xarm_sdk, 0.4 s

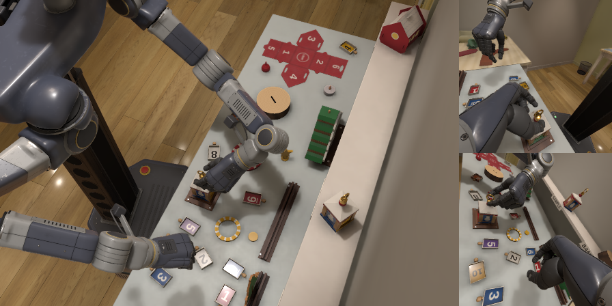R 330 -361 152, 0 0 -100, 83 55 0, 8, tips 15 30 124, 16 62 125, 6 44 74, -10 40 66, -21 39 60. L 323 -117 119, -62 23 -75, 35 94 0, 18, tips 15 -24 124, 15 -70 126, 6 -44 73, -10 -41 65, -22 -40 59. Base. Camera 566 -665 1208, -14 49 -86, 98 21 -4
right.set_servo_cartesian([329.6, -360.9, 152.3, 179.9, -0.2, 123.4])
right.set_gripper_position(69)
right.move_thumb(15.1, 30.2, 124.3)
right.move_index(15.7, 62.1, 124.8)
right.move_middle(6.3, 43.9, 74.1)
right.move_ring(-9.9, 40.1, 65.9)
right.move_little(-21.4, 39.1, 59.7)
left.set_servo_cartesian([323.4, -116.8, 119.0, -180.0, -41.5, 159.5])
left.set_gripper_position(160)
left.move_thumb(15.0, -24.0, 124.3)
left.move_index(14.9, -70.2, 125.6)
left.move_middle(6.5, -43.9, 72.8)
left.move_ring(-9.9, -41.2, 65.0)
left.move_little(-21.9, -39.8, 59.1)
base.move(0.0, 0.0, 0.0)

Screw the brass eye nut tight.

right.set_servo_cartesian([329.5, -360.7, 152.4, 179.9, -0.2, 123.4])
right.set_gripper_position(65)
right.move_thumb(15.1, 30.3, 124.3)
right.move_index(15.6, 62.6, 124.9)
right.move_middle(6.9, 43.8, 74.2)
right.move_ring(-9.6, 40.2, 66.3)
right.move_little(-21.0, 39.1, 60.3)
left.set_servo_cartesian([323.7, -113.4, 116.8, -180.3, -41.6, 189.9])
left.set_gripper_position(159)
left.move_thumb(15.2, -24.2, 124.4)
left.move_index(15.6, -69.9, 125.6)
left.move_middle(6.5, -44.0, 73.9)
left.move_ring(-9.9, -40.2, 65.5)
left.move_little(-20.9, -38.8, 59.9)
